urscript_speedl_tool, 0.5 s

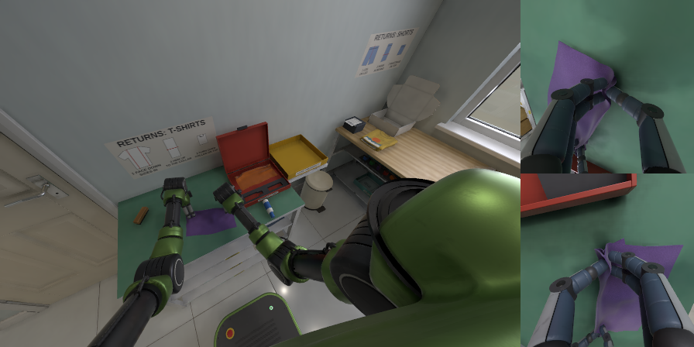R -173 814 473, 0 100 0, 39 0 -92, 0, tips 0 -8 143, 12 10 146, -12 9 145. L -356 812 433, 14 95 -28, -49 31 81, 0, tips 0 7 144, 12 -8 146, -12 -8 146. Base. Camera 1615, 0 75 66, 100 0 0

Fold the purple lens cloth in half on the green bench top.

speedl(in_tool([0.000, -0.014, 0.009, -0.06, 0.01, 0.00]), a=5) # right
rq_move(216) # right
set_thumb([0.000, -0.036, 0.010]) # right
set_index([0.000, 0.031, 0.007]) # right
set_middle([0.000, 0.029, 0.007]) # right
speedl(in_tool([0.000, 0.011, -0.012, 0.00, 0.00, 0.00]), a=5) # left
rq_move(220) # left
set_thumb([0.000, 0.037, 0.009]) # left
set_index([0.000, -0.030, 0.007]) # left
set_middle([0.000, -0.034, 0.008]) # left
set_base([0.000, 0.000, 0.000])
